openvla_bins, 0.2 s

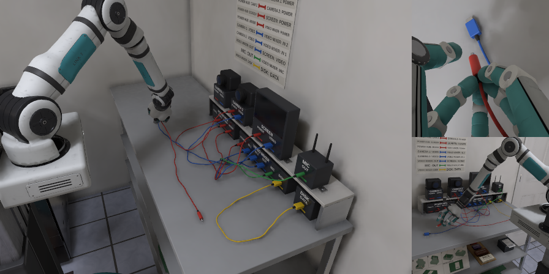R -224 -93 1417, -21 29 93, 24 94 -24, 27, tips 0 -44 147, 10 -4 147, 6 6 146, -7 9 149, -8 -4 146. Base. Camera 755, 0 -85 -53

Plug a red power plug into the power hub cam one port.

128 128 129 128 128 128 19 128 128 128 128 128 128 128 131 130 128 128 128 130 130 127 128 128 128
